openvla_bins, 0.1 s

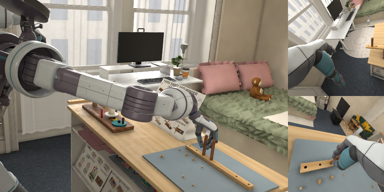R 307 246 1552, -7 95 29, 100 8 -4, 5, tips 22 44 153, 34 69 155, 9 70 155. L -710 -302 2098, -6 95 29, -19 27 -94, 119, tips 21 14 152, 30 -130 154, 6 -130 154. Base. Camera 755, 7 -95 -29

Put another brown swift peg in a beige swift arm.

128 126 127 128 128 128 0 128 128 128 128 128 128 128 128 128 128 128 128 128 128 128 255 128 128 128 128 128 128 128 128 128 128 128 128
